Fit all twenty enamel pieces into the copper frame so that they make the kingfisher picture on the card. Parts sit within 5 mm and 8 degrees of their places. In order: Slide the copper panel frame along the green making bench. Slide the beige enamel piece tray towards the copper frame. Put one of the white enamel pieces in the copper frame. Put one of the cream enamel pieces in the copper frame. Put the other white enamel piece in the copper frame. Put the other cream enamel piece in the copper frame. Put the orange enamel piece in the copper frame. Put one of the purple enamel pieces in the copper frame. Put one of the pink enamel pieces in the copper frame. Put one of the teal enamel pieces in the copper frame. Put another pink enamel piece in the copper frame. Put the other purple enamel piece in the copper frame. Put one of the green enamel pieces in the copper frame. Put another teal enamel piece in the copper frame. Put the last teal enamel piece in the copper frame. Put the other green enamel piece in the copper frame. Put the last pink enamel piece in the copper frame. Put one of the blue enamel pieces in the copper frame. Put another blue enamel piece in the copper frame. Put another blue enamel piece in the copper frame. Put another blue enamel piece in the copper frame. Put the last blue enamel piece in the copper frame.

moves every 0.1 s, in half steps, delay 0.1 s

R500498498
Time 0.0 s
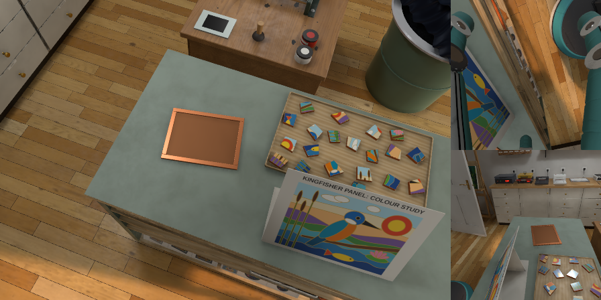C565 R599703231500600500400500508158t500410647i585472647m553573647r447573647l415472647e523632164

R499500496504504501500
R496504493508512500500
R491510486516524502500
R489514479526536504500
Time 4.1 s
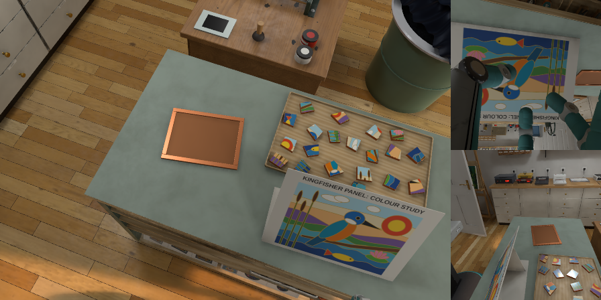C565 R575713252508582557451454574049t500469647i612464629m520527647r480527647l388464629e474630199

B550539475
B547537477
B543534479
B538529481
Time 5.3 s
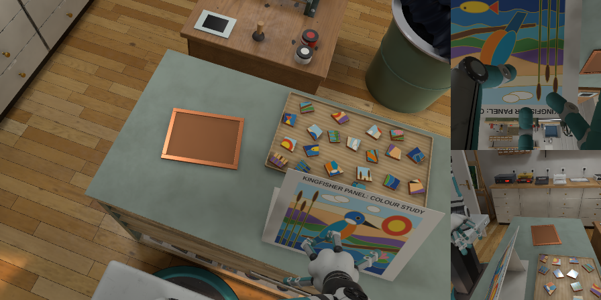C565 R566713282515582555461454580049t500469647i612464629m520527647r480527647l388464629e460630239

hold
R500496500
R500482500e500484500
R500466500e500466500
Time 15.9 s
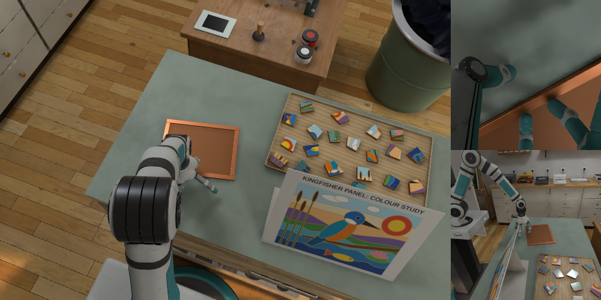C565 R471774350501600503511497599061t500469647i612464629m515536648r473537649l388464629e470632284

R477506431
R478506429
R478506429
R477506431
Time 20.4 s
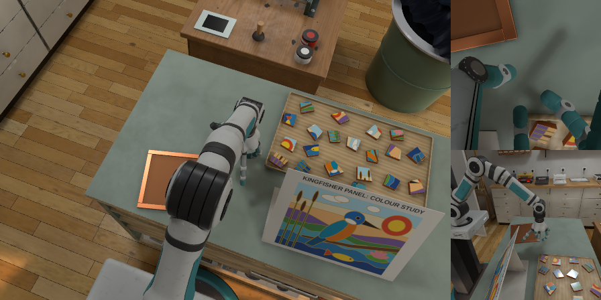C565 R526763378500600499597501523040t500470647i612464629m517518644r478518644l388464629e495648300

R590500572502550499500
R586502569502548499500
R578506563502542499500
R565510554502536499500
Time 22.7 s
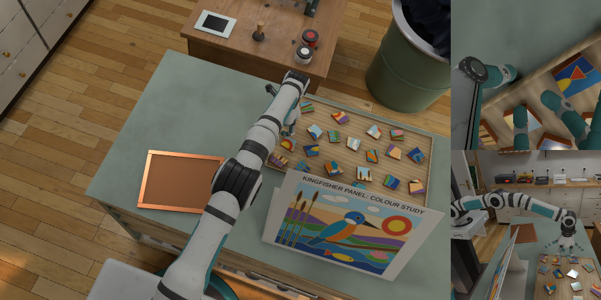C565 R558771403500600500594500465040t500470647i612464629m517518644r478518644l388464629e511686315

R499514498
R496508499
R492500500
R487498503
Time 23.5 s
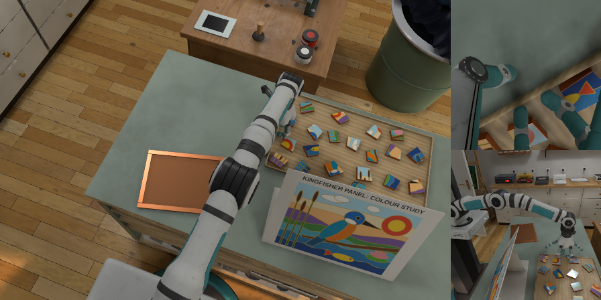C565 R554773405501600500594499465043t500470647i612464629m517522645r478522645l388464629e508686316

R455502516m499495499r501493498
R448500519r501490497
R446500518r501489496
R444502518m500494498r501488496
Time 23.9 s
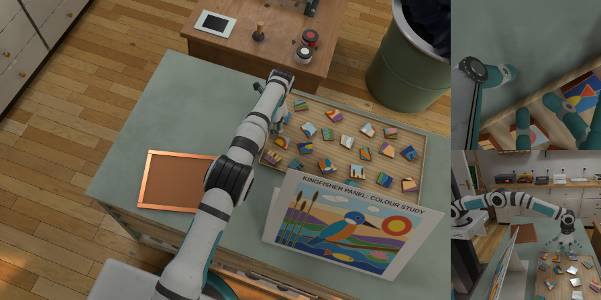C565 R545773409501600500594499465044t500470647i612464629m517523645r478523646l388464629e504685318

R444500520
R444500520
R442500519
R444500520
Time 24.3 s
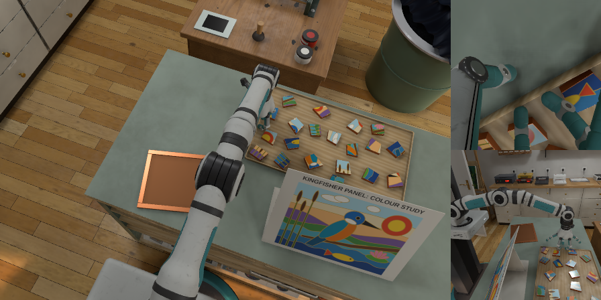C565 R535774413501600500594499465041t500470647i612464629m517520644r478520645l388464629e499686320

R444500520
R446500518
R447500516
R451500515
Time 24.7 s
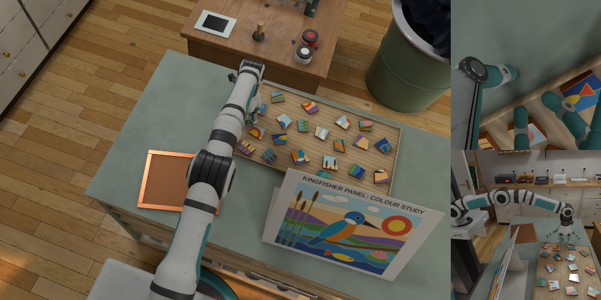C565 R524773417501600500594499465041t500470647i612464629m517520644r478519645l388464629e494687322

R453500516
R458500515
R460500513
R467500509
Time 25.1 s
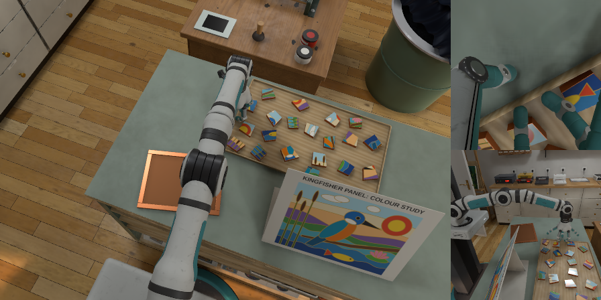C565 R515773421501600500594499465041t500470647i612464629m517520644r478519645l388464629e490690324

R474500506
R478500505
R485500503
R492496498
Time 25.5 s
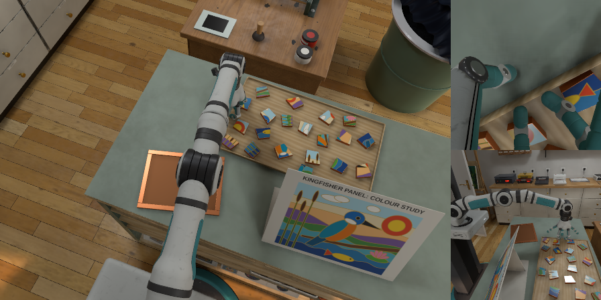C565 R511773423501600500594499465041t500470647i612464629m517520644r478519645l388464629e489692325

R499490498
R499474498
R499460498
R499468496
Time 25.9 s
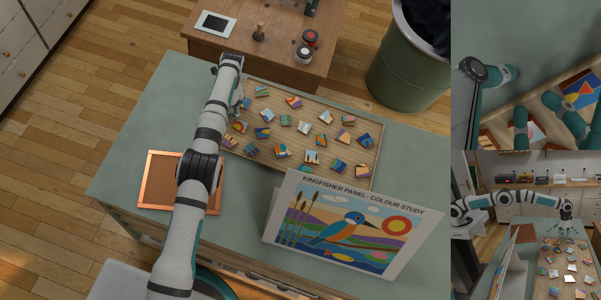C565 R511771423501600500594499465039t500470647i612464629m517519644r478516644l388464629e489690325

R501488494
hold
hold
hold
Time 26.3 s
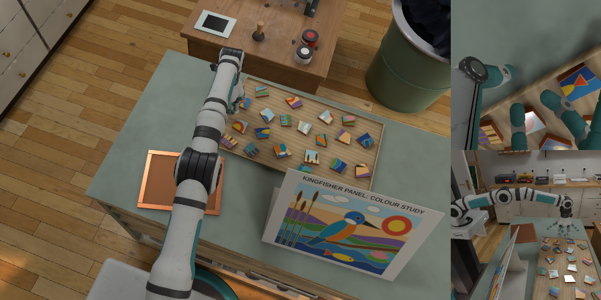C565 R510767423500600500594500465036t500470647i612464629m517517643r479512642l388464629e488688324

hold
hold
R503498497
hold
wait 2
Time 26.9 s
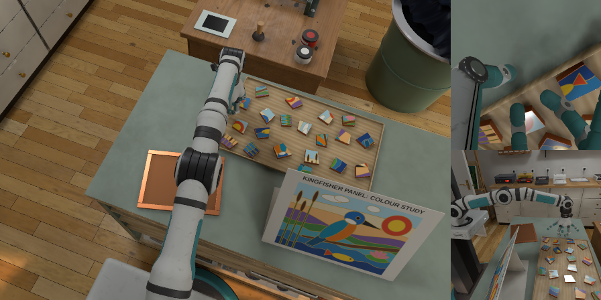C565 R511768423500600500594500465036t500470647i612464629m517517643r479512642l388464629e489688324

R501492496
R501480496e502488500
R501464496e501472502
R501452496e501464502
R499454496e500466502
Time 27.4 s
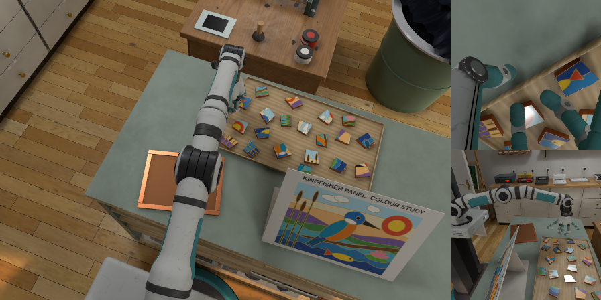C565 R511763423500600500594500465036t500470647i612464629m517517643r479512642l388464629e489684324

R501460496e501470502
R501472496e501476502
hold
hold
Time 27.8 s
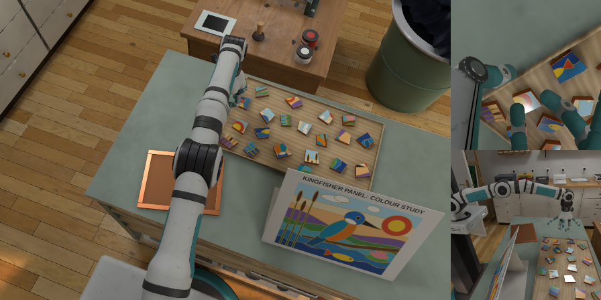C565 R511755423500600500594500465036t500470647i612464629m517517643r479512642l388464629e489676324

hold
hold
hold
R485500494500490500500
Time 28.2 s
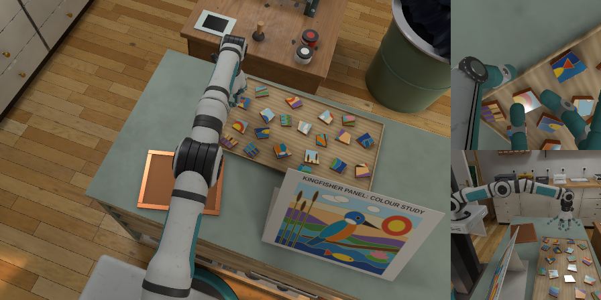C565 R511755423500600500594500465036t500470647i612464629m517517643r479512642l388464629e489676324

R465504492500476500500
R437508489500454500500
R411512485500436500500
R393514483500426500500
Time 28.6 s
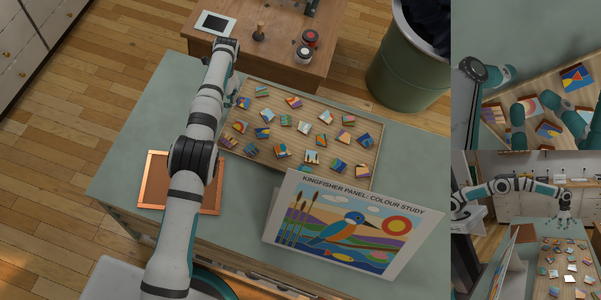C565 R500757421500600500600500490036t500470647i612464629m517517643r479512642l388464629e482669323

R387516484500420502500
R385518483500418502500
R385516483502418500500
R385512481502416500500
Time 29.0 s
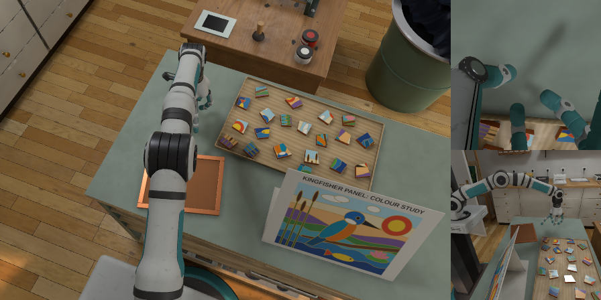C565 R475761418500600500587500549036t500470647i612464629m517517643r479512642l388464629e471663322

R387508482500418502500
R397508484498426501500
R411512487500436500500
R437512489500454500500
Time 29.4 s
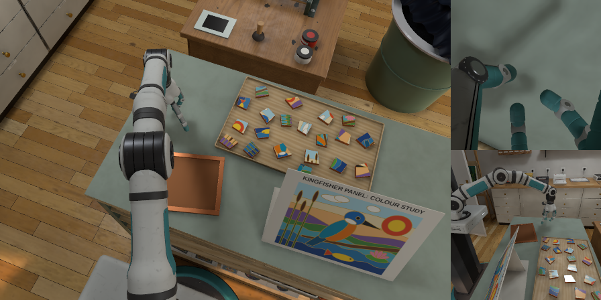C565 R453764416500600500549500587036t500470647i612464629m517517643r479512642l388464629e462662321

R461512493500470502500
R482506496501486502500
hold
R501496496500500500500
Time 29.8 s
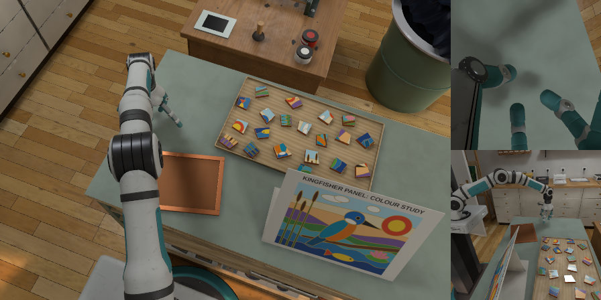C565 R443767415500600500526500597036t500470647i612464629m517517643r479512642l388464629e457664321

hold
R500498498
hold
B499502499
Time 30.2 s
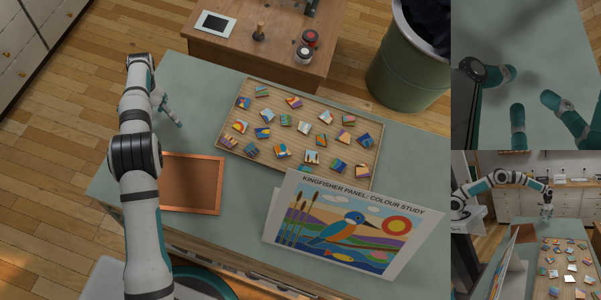C565 R443766415500600500526500597036t500470647i612464629m517517643r479512642l388464629e457664321

B498506496
B497510493
B496513491
B495517488
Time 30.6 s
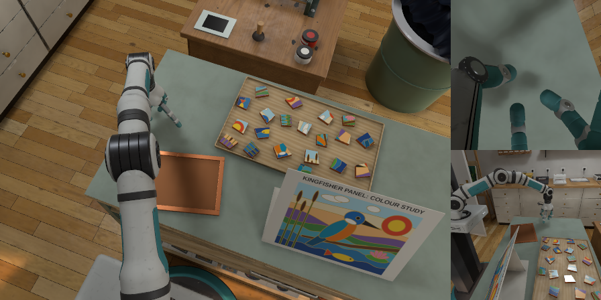C565 R442766415500600500528500596036t500470647i612464629m517517643r479512642l388464629e455664322

B494521485
B493525483
B492529481
B491532479
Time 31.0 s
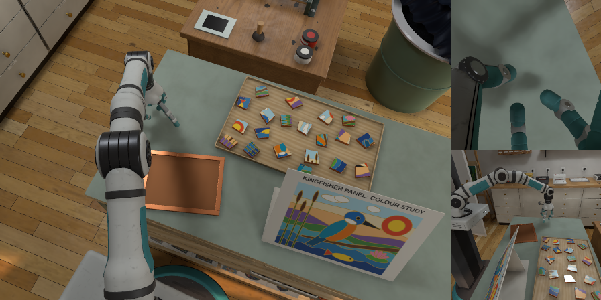C565 R441766417500600500533500595036t500470647i612464629m517517643r479512642l388464629e449664323

B490535476
B489538474
B489541472
B488544470
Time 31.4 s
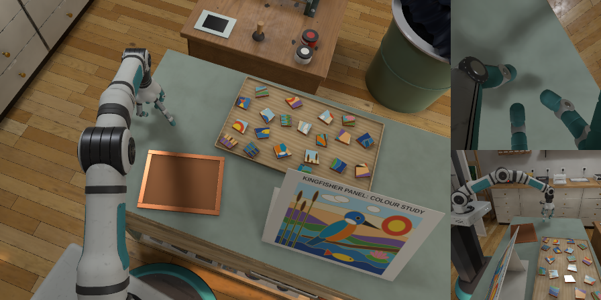C565 R439766420500600500540500592036t500470647i612464629m517517643r479512642l388464629e439664326

B487547468
B487549467
B487550466
B486552465
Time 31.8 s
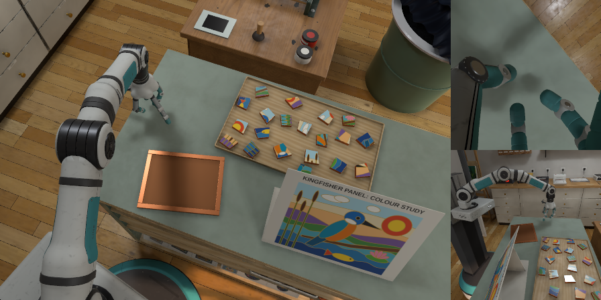C565 R437766424500600500549500587036t500470647i612464629m517517643r479512642l388464629e428664330

B485554464
B485555463
B485556462
B485556461
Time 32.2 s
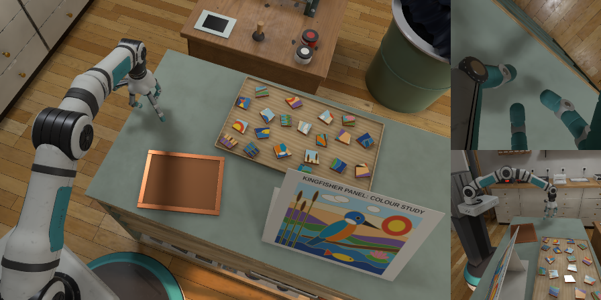C565 R434766429500600500559500581036t500470647i612464629m517517643r479512642l388464629e415664336

B485557461
B485557462
B485556462
B485556462
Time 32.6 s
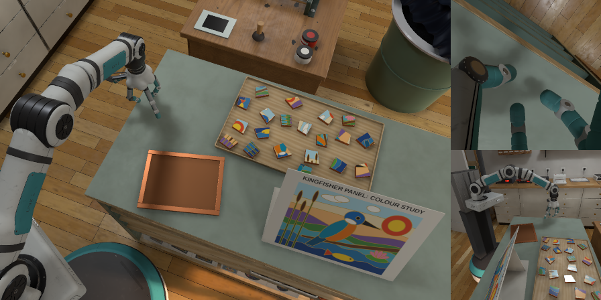C565 R433766433500600500567500574036t500470647i612464629m517517643r479512642l388464629e405664342

B485555462
B486554463
B486553464
B486551465
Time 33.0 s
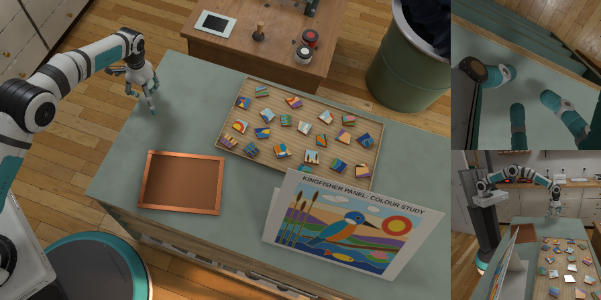C565 R432766439500600500576500565036t500470647i612464629m517517643r479512642l388464629e392664354

B486549467
B487547468
B488545470
B489542472
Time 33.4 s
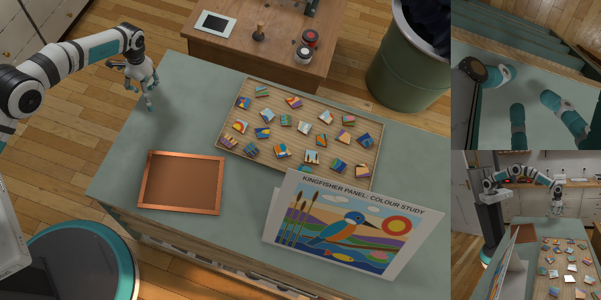C565 R432766443500600500582500557036t500470647i612464629m517517643r479512642l388464629e383664363

B489539473
B490537475
B491533477
B491530480
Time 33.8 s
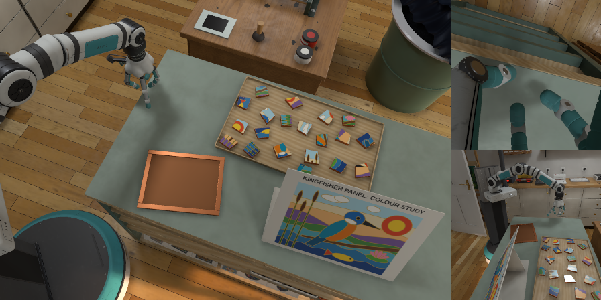C565 R432766447500600500586500551036t500470647i612464629m517517643r479512642l388464629e377664370

B492526482
B494523484
B495519487
B495515490
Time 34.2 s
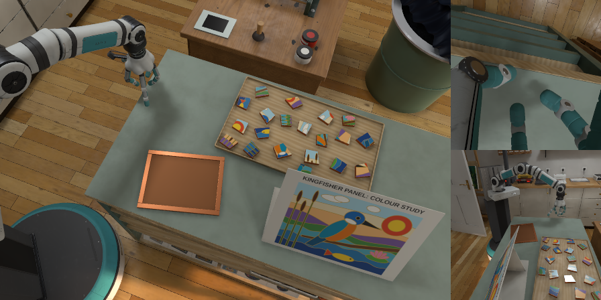C565 R433766449500600500589500546036t500470647i612464629m517517643r479512642l388464629e374664375

B496511493
B498507495
hold
B501504495
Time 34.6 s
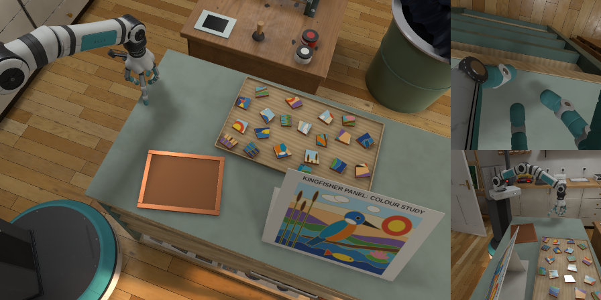C565 R432766450500600500589500545036t500470647i612464629m517517643r479512642l388464629e373664377

B503512487
B505522477
B508531467
B511539457
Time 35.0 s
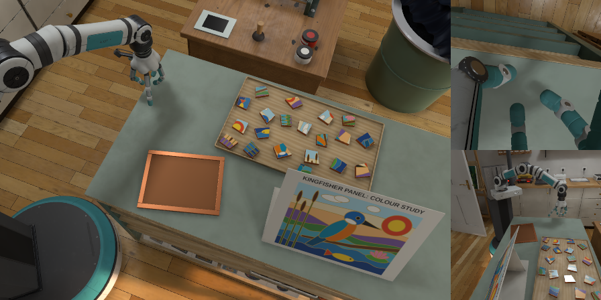C565 R440766450500600500592500539036t500470647i612464629m517517643r479512642l388464629e376664381

B513546448
B515552441
B517558435
B519562431
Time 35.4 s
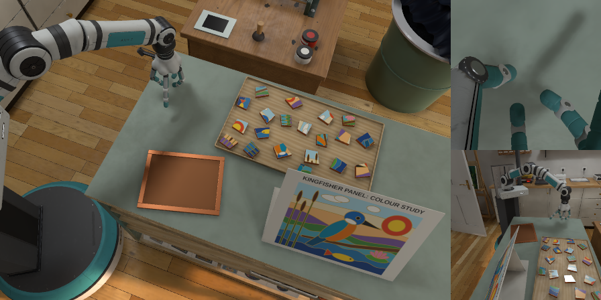C565 R462766447500600500598500522036t500470647i612464629m517517643r479512642l388464629e386664391

B520564428
B520564427
B519563428
B518561430
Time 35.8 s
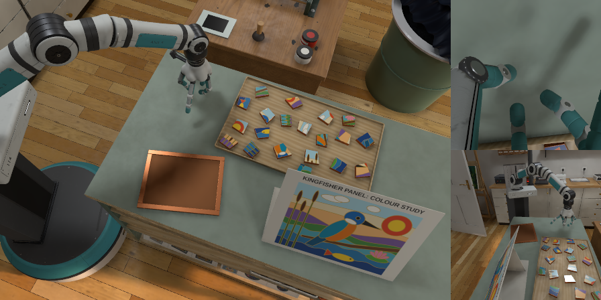C565 R488767439500600500600500500036t500470647i612464629m517517643r479512642l388464629e402664401

B517558434
B516554440
B514548447
B511540454
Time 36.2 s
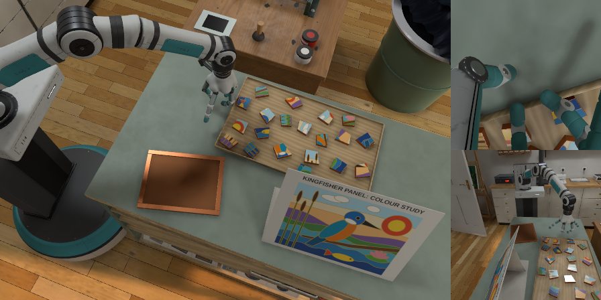C565 R508767428500600500598500481036t500470647i612464629m517517643r479512642l388464629e416664406

B509531463
B506523474
B503514485
hold
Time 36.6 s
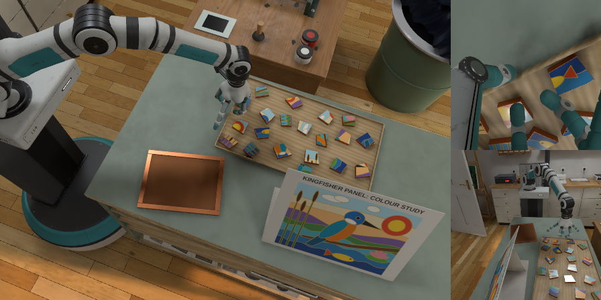C565 R516767421500600500596500473036t500470647i612464629m517517643r479512642l388464629e423663408

hold
hold
hold
hold
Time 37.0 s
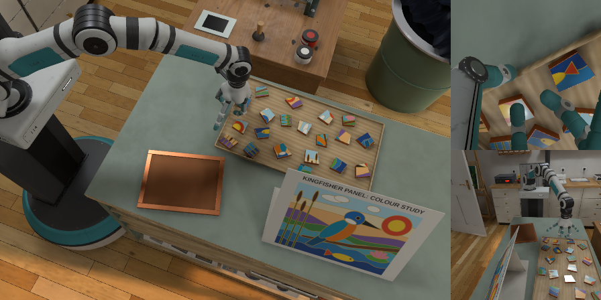C565 R516766421500600500596500473036t500470647i612464629m517517643r479512642l388464629e423663408

hold
hold
R488510497
R482522498500498500500
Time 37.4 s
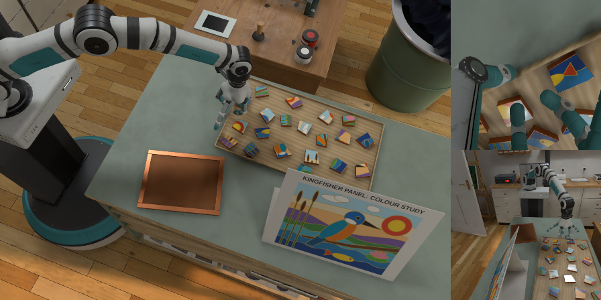C565 R516768421500600500596500473036t500470647i612464629m517517643r479512642l388464629e423663408

R486522499
R494518501
R496516499
R496514499
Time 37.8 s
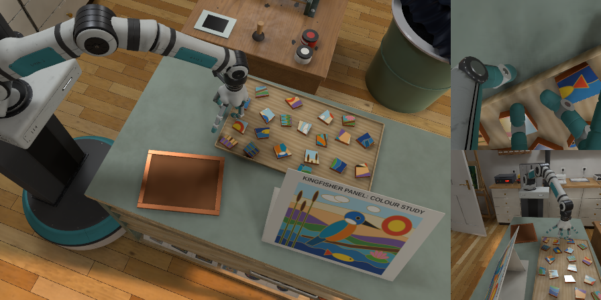C565 R514772421500600500597500474036t500470647i612464629m517517643r479512642l388464629e423664408

R494506499
R489500502
R483496504
R476496507
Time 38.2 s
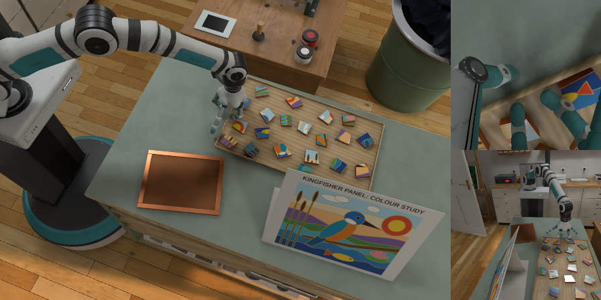C565 R513774421500600500597500474036t500470647i612464629m517517643r479512642l388464629e423664408

R471498510
R460500513r501496498
R451502517m500495498
R444502520r501493497
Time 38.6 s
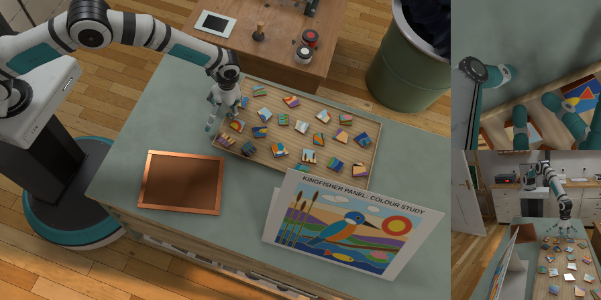C565 R506773424501600500597499474040t500470647i612464629m516522644r478517644l388464629e419657410

R441502523
R437500524
R433500523m501495499
R429500524
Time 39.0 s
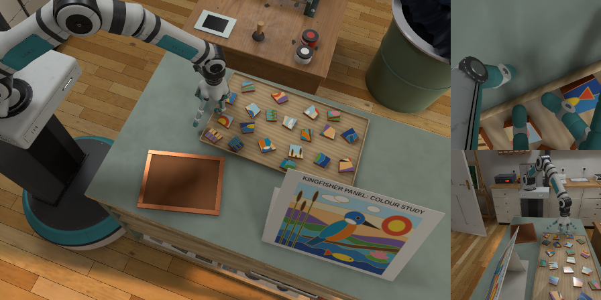C565 R496773428501600500597499474040t500470647i612464629m516521644r478516644l388464629e415650411

R426500526
R424500527
R421502529
R419502528
